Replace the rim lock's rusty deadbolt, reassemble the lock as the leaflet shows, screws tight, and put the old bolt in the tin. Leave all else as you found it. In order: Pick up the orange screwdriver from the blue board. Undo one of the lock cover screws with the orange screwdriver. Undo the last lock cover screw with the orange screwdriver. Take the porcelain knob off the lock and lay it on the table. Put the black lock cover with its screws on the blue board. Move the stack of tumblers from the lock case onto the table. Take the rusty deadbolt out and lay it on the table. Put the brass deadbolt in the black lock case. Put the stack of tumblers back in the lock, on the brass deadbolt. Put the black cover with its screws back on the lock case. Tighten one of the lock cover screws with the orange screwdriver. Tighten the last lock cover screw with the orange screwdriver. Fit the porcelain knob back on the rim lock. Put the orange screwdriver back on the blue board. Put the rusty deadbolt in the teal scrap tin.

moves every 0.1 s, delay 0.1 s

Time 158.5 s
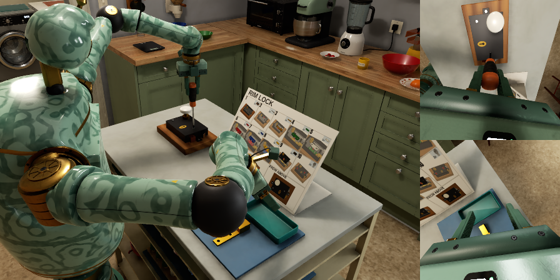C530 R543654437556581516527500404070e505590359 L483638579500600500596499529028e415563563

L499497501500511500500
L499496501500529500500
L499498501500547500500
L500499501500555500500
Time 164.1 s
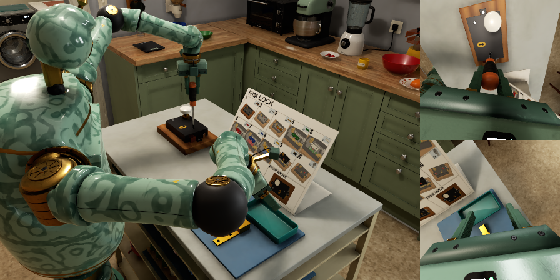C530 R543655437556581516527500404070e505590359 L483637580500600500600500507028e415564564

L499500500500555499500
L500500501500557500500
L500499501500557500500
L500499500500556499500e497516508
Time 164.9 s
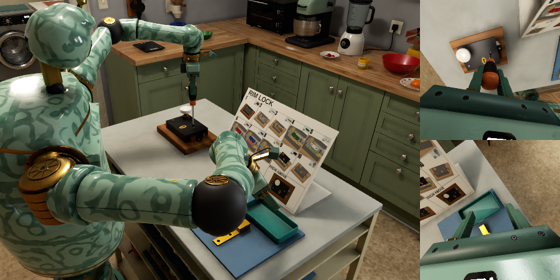C530 R543655437556581516527500404070e505590359 L483637580500600500493500400028e412576570

L500499500500556499500
L500499499500556499500
L501499499500556499500e500510503
L501499499500556499500
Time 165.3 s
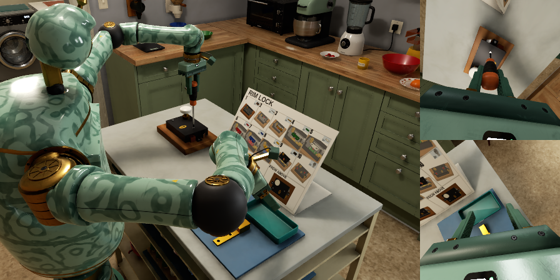C530 R543654437556581516527500404070e505590359 L484637580500600500420500440028e412580571

L500500499500557499500
L500500499500557499500
L500499499500556499500e501500500
L499499498501556500500
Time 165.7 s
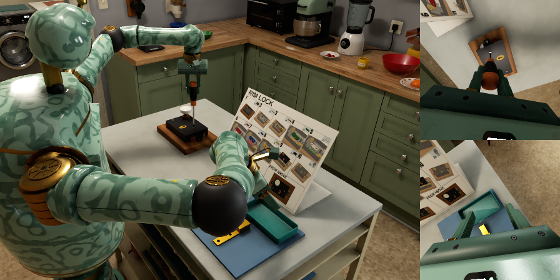C530 R543655437556581516527500404070e505590359 L484637580500600499403500523028e412582572

L499499498501556499500e500499500
L499500499500556499500
L499499499500556500500e500500500
L499500499500553500500
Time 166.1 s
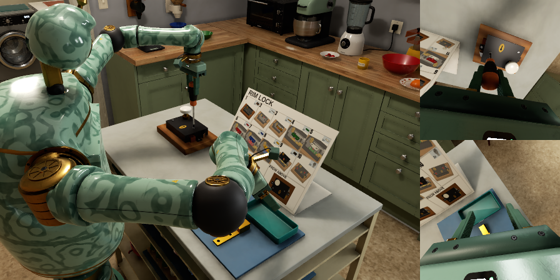C530 R543654437556581516527500404070e505590359 L484637579500600500454500589028e412583572

L499502499500532500500
L499504500500507500500
L500503500500478500500
L500502501500454500500
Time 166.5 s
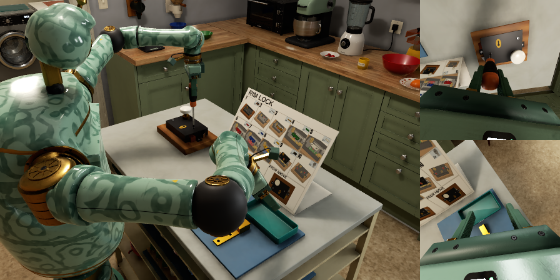C530 R543654437556581516527500404070e505590359 L484638579500600500467500594028e412583572

L500502501500443501500
L500502501500442501500
L500502501500442501500
L499502501500441500500
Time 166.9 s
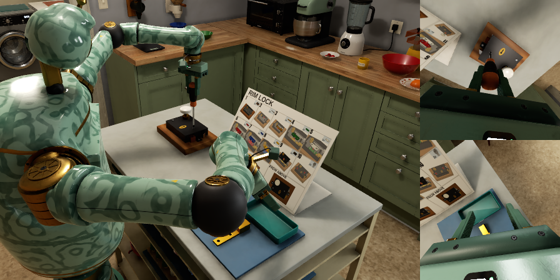C530 R543655437556581516527500404070e505590359 L484638580500600500407500537028e412578570

L499502501500441500500e501494498
L500503501500442501500
L499503501500442501500
L499503501500441501500e501490496
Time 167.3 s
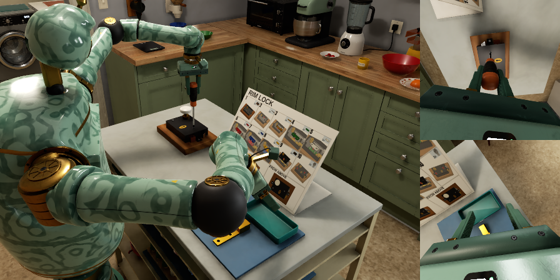C530 R543655437556581516527500404070e505590359 L484638580500600500412500452028e413573569

L499503501500441501500
L498503501500441501500
L498503501500441500500
L498503501500441501500
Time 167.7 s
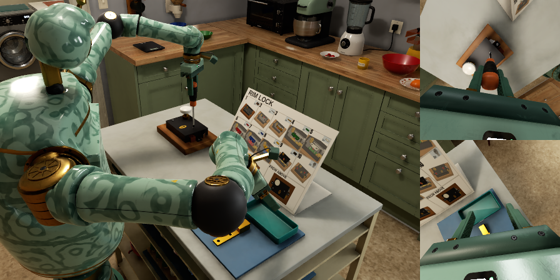C530 R543655437556581516527500404070e505590359 L483638580501600500481500402028e414568566

L499503501500441501500
L499503500500442501500e504492495
L499503500500442501500e500499499
L498503500500442501500e499501500
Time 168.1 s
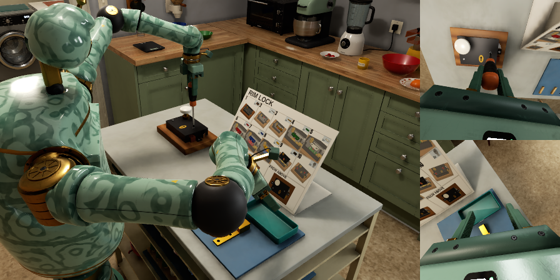C530 R543655437556581516527500404070e505590359 L483638580500600500563500423028e416564564

L498503500500441501500e500500500
L499503499500441501500e500500500
L499503499500441501500e501500500
L499503499500445501500e501500500
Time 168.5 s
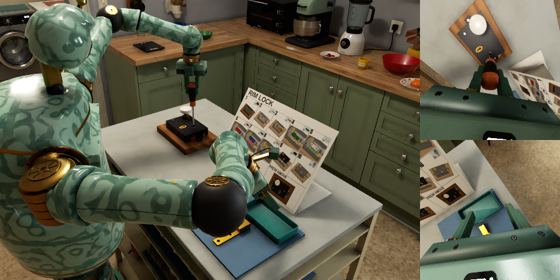C530 R543654437556581516527500404070e505590359 L483638579500600500600500499028e415563563

L499503500500466501500
hold
hold
hold
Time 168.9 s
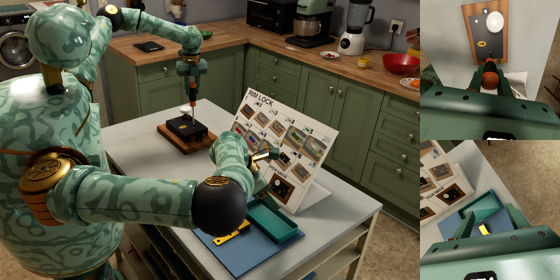C530 R543655437556581516527500404070e505590359 L483638579500600500596499528028e415563563

L499500501500503500500
L499497500500510500500
L500496500500529500500
L500498500500547500500
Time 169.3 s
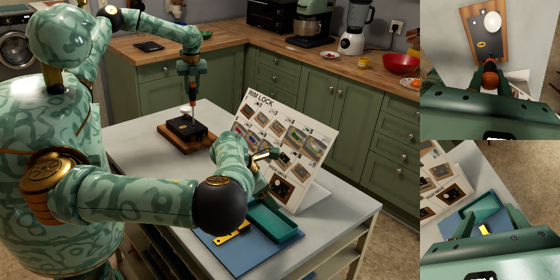C530 R543655437556581516527500404070e505590359 L483637579500600500600500506028e415564564

L499500501500554500500
L499500501500556499500e495518510
L500499501500556499500
L500499500500556500500
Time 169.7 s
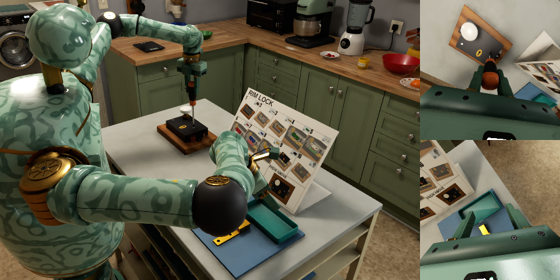C530 R543654437556581516527500404070e505590359 L483637580500600500571500430028e412571568

L500499500500557500500
L500499500500557499500e498515506
L500499500500556499500
L500500500500556499500
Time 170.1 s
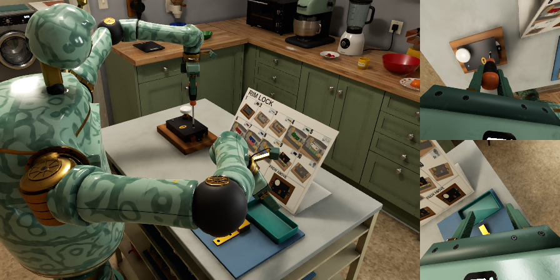C530 R543655437556581516527500404070e505590359 L483637580500600500493500400028e412577570

L501500499500557499500
L501500499500556500500
L500499499500556500500e501511503
L500499500500556499500
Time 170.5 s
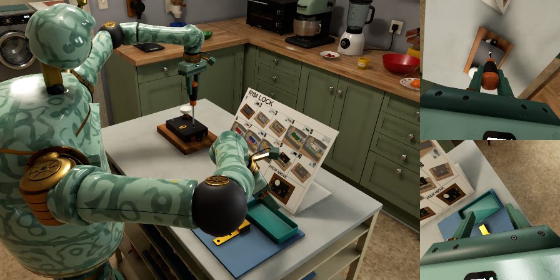C530 R543654437556581516527500404070e505590359 L484637580500600500420499440028e412581571

L500500500500556499500
L500499499500556499500
L500499498500557499500e500499500
L499499499500556499500
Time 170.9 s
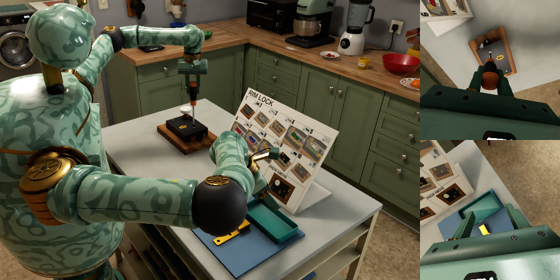C530 R543655437556581516527500404070e505590359 L484637580500600500403500523028e412583572

L499499499500556499500e500499500
L499500499500557499500
L500499499500557499500e500500500
L499500499500552500500
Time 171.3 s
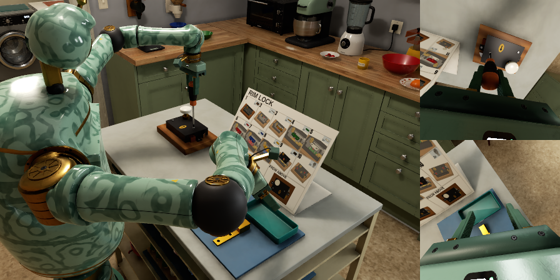C530 R543655437556581516527500404070e505590359 L484637580500600500454500589028e412583572

L499502499500532500500
L499504499500507500500
L500503500500478500500
L500502500500454501500
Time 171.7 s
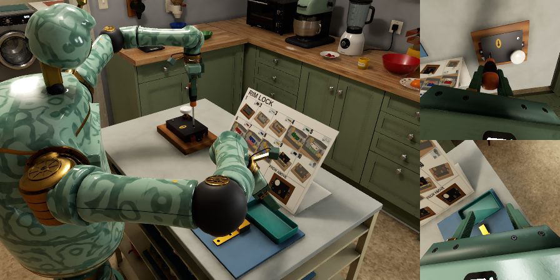C530 R543654437556581516527500404070e505590359 L484638579500600500466500594028e412583572

L500502501500444501500
L500502501500442501500
L499502501500441500500
L499502501500441500500
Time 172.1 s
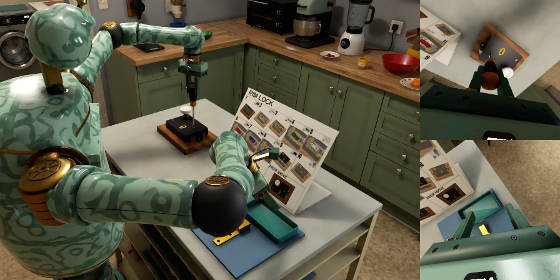C530 R543655437556581516527500404070e505590359 L484638579500600500407500537028e412578570

L499502501500441501500e501495498
L500503501500441501500
L499503501500442501500
L499503501500441500500
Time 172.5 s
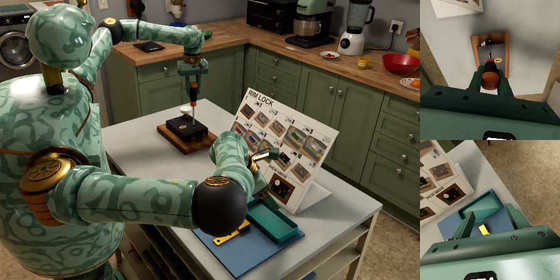C530 R543654437556581516527500404070e505590359 L484638580500600500412500452028e413574569

L499503501500441500500e502490496
L499503501499441501500
L499503501499441501500
L499503500500441501500
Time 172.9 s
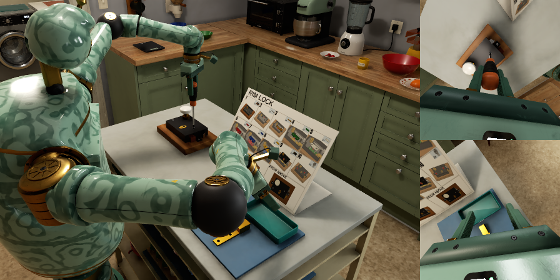C530 R543654437556581516527500404070e505590359 L484638580500600500481500402028e414568566

L498503499500442501500
L498503500500441501500e503490494
L499503500500441501500e501497498
L499503500500442501500e501500500
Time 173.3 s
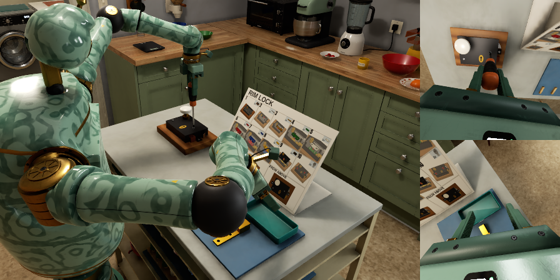C530 R543655437556581516527500404070e505590359 L483638580500600500563500423028e415563564

L499503500500442500500e500500500
L499503500500441500500e500500500
L499503500500441501500e500501500
L500503500500445501500e501499499
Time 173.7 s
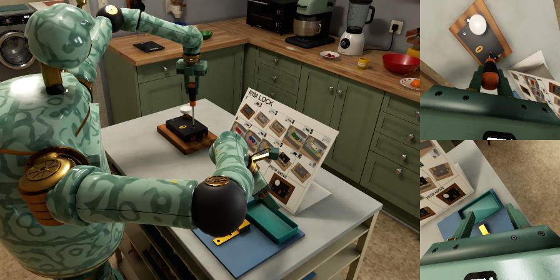C530 R543655437556581516527500404070e505590359 L483638579500600500600500498028e416563563

L499503500500465500500
L499503500500487500500
hold
hold
